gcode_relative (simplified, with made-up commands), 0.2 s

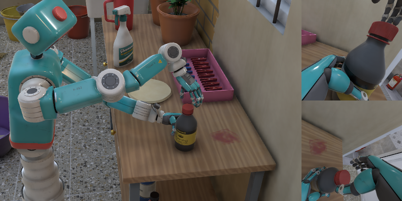R 518 -118 983, 0 0 -100, 73 -68 0, 52, tips 10 0 82, 14 62 83, 3 62 83, -8 62 80, -18 62 71. L 513 -119 867, 44 -87 -24, -90 -44 -5, 63, tips 9 22 73, 14 -64 84, 3 -62 83, -8 -61 80, -18 -61 71. Camera 221 -1114 1673, 14 82 -56, 99 -15 3

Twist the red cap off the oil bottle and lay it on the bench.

T1 G91 G1 X0.0 Y0.0 Z0.0 A0.0 B0.0 C0.0 S52.1
T2 G91 G1 X-0.5 Y0.1 Z-0.1 A0.0 B0.0 C0.0 S59.3
T2 M100 (thumb) 0.5 -1.5 0.9
T2 M100 (index) -0.9 1.0 0.2
T2 M100 (middle) -0.1 1.4 -0.8
T2 M100 (ring) 0.4 1.1 0.0
